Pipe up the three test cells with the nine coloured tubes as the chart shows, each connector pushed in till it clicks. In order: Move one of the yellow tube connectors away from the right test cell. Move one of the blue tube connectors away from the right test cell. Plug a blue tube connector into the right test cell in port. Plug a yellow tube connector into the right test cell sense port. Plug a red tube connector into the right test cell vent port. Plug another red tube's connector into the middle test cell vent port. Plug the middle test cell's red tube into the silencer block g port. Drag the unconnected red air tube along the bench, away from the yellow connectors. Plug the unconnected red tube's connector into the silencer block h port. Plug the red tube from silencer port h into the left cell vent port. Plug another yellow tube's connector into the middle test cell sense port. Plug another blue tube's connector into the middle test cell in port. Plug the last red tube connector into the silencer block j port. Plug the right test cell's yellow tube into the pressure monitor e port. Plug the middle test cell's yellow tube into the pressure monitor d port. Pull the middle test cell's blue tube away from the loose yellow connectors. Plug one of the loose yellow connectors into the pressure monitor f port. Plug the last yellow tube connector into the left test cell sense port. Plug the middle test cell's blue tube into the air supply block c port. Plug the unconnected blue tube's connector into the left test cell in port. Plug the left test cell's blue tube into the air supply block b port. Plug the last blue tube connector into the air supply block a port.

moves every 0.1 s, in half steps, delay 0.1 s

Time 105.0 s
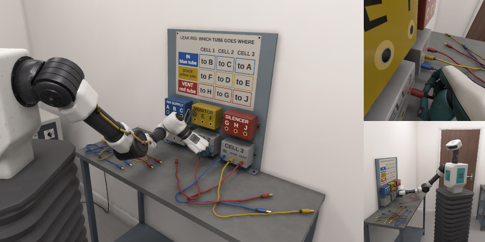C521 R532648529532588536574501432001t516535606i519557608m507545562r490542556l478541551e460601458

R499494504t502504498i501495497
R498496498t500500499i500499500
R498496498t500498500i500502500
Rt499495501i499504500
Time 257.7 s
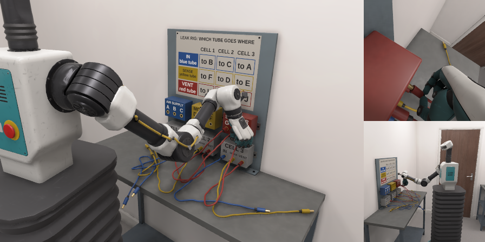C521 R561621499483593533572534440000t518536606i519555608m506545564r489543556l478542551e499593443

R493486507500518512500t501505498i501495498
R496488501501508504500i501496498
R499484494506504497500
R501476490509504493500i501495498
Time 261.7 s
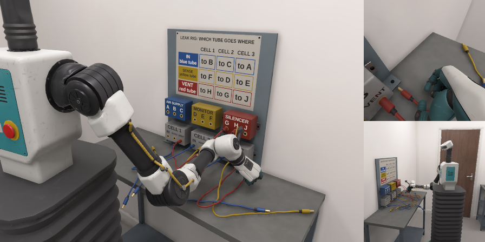C521 R572652488503583555592519466011t518529607i518565608m507543574r490541566l478539559e493610409

R499532551503494490500
R492536546
R491536523
R495522505
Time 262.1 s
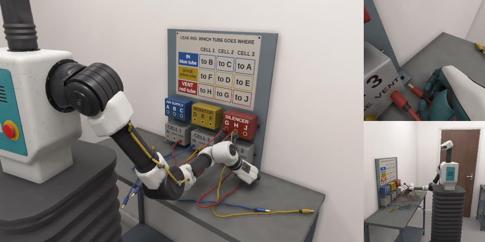C521 R572659496505583556594515469011t518528607i518565608m507543574r490541566l478539559e490610418

hold
R495506497500502502500r500500501
hold
hold
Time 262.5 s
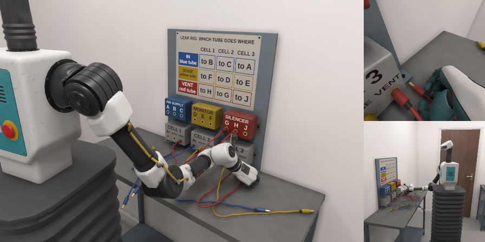C521 R572659496505583556594515469011t518528607i518565608m507543574r490540566l478539559e490610418

Rt500505500i500495500
hold
Ri500495500
Rt500503500i501495500
Ri501495500
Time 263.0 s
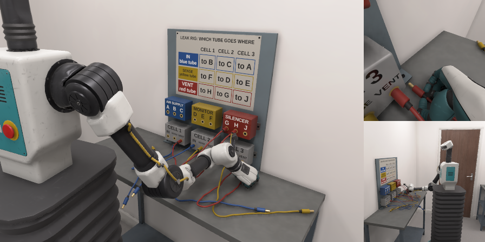C521 R572659496506583556594515469004t518533607i518560608m507543574r490540566l478539559e490610418

Rt500498499i500499499
Rt501502498i501495498m500500499r500500499
Rt501507496i502492495m500500497r500500497l501500498
Rt501510496i502490495
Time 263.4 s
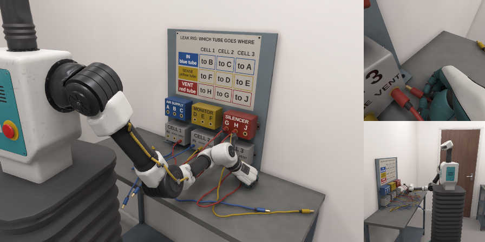C521 R572659496506583556594515469002t518533606i519557608m507543573r490540565l478539559e490610418

Rm500500497r501500497l501501497
Rt500510495m500500497r501500497
Rm500500497l501501498
Rm500500497r500500497l500500498
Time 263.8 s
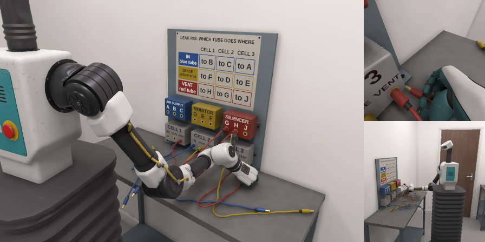C521 R572659496505583556594515469002t518533606i519557608m507544569r490540562l479540556e490610418

hold
Rm500500497r500500497l500500498
hold
R496500499m500500497r500501498l500501498
R496496499
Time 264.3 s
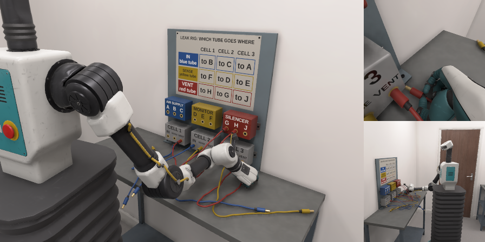C521 R572659496505582556594515469002t518533606i519557608m507544565r491540558l479540553e490610418

R498490498
R498484498i501489494m500501499r499501499l500501499
R498484498t500507497i501492496
Rt501503499i501496499m500501499r499501499l500501499
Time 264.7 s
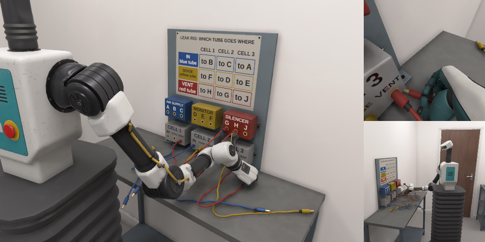C521 R572658496505583556594516468000t518535606i519555607m507544563r490541557l478542552e490610417

Rr500502499
Rt500504498r500501500
Rt500505497i500496498m500500501
R494486487
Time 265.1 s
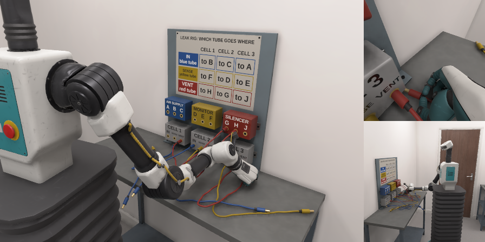C521 R572658496505583556594516468000t518535607i519554608m507545563r490543556l478542551e490610417

R487470465500504500500
R480454444502508502500
R475440433505516505500t500506497i501495498
R469428440507518507500t500507497i501494497
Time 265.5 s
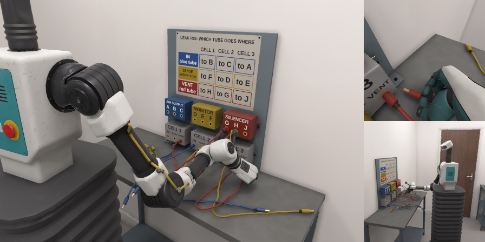C521 R569650487507582557591517463000t518534607i519554608m507545564r490542556l478542551e491612405

R464414461505518507500t500508496m500500499
R462404487505518507500t501509496i502492496
R461400507507520507500t502510495i502492495
R463404525507520509500i502491494r500501499
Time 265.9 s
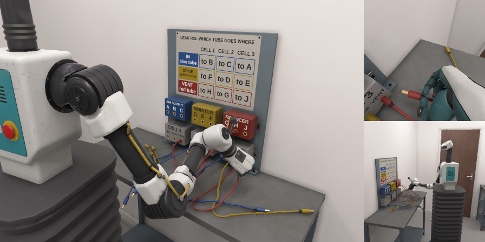C521 R562632482512579560585523452000t517535607i520554609m507545563r490542556l478542551e492612400

R467406541507518509500
R475412550507518509500t501509496i500492496
R479424555507518509500
R489456550507514509500
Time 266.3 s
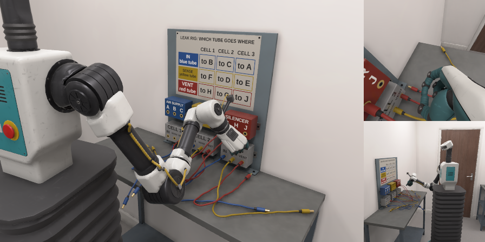C521 R557615491515577562576531443000t517540605i520550606m507545563r490543556l478542551e491610418

R501500538t501508496i501493496
R509524521t502509496
Ri501492496
Rt501507497i500494497m500501499l500500499
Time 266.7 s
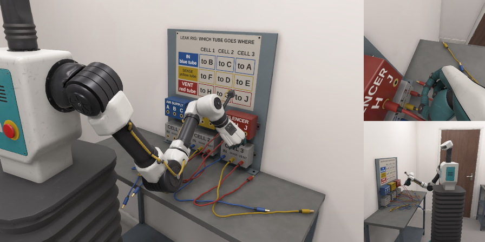C521 R558617497515576563574534442000t517540606i521550607m507545563r490543556l478542551e490609423

R496496501t500502499i499499499m500501498r500501498l500501498
R496496501500502500500t500501499i499500499m500500501r500500501l500500501
Ri498501500m500499503r500499503l501499503
Rm500499505r500498504l501498504
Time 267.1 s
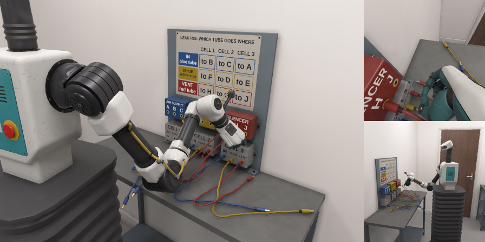C521 R558616497515576563573534441000t517540606i520551607m507545563r490543556l478542551e489609424

Rt501500500m500499504r500499502l500499501
R498498500t500496500i499505500m500499505r500500503l500500502
Rt500490501i498512501m500499507r500500504l501497503
Rt500489501i498514501m500500506r500499504l501498506
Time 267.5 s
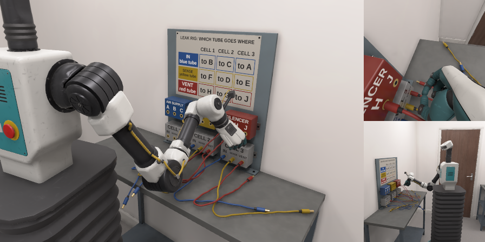C521 R558617497515576563573534441003t517533606i519559608m507543571r490542561l479539555e489609424

Rm500500505r500500503
Rt500497500i499504500r500500502
Rr500500502
Rl500500501
hold
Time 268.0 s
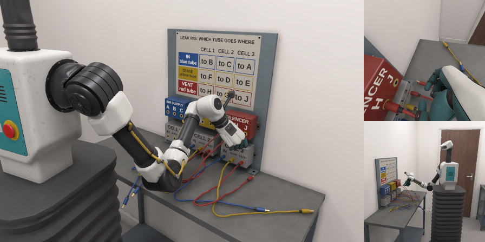C521 R558617497515576563573534441011t517528606i517566608m507543574r490541566l478539560e489609424

Rr500499501
hold
Rr500499501
hold
R496496499
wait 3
R496474488498498498500
R496460474495494497500
R507486463491488491500
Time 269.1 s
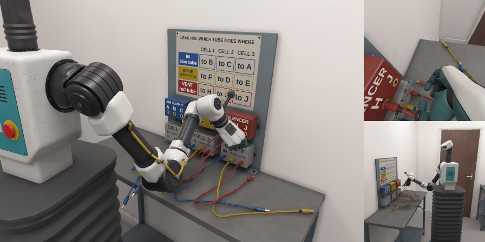C521 R558614495515577563574533441011t517528606i517566608m507543574r490540566l478539560e491609423

R520534457484482488500
R532566465480478487500
R537578479478478485500
R539584487478480485500
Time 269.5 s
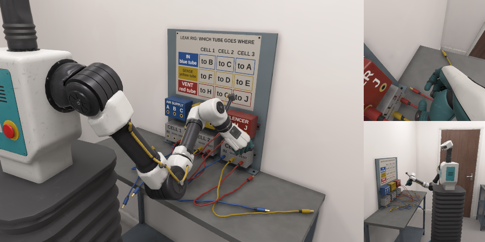C521 R563622488514582555583521449011t517528606i517566608m507543574r490540566l478539560e493610413

R537584489480480487500
R531580494480480487500
R526574498482482486500
R515564504488488489500
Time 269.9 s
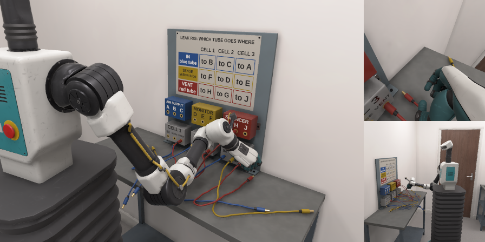C521 R570640486514588544591506459011t517528606i517566608m507543574r490540566l478539560e491611411

R505554507493492493500
R497530506
hold
hold
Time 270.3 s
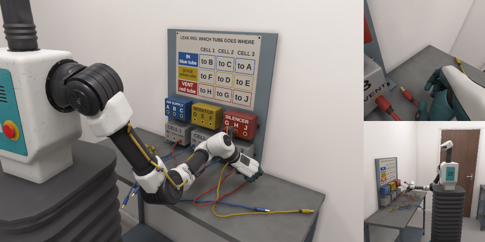C521 R572649487516590541593500464011t517528606i517566608m507543574r490540566l478539560e489612413

hold
R510514501499500496500
R521530507499502492500
R513536522500506498500
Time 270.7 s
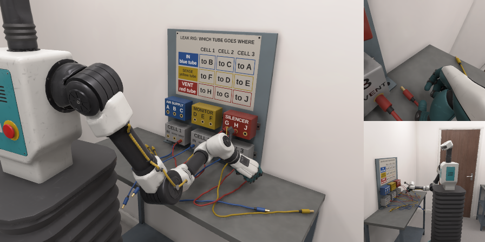C521 R573652487517590541593499464011t517528606i517566608m507543574r490540566l478539560e489612415

R497528539502510502500
R490528532503508504500
R494530513
R498520498500500500500
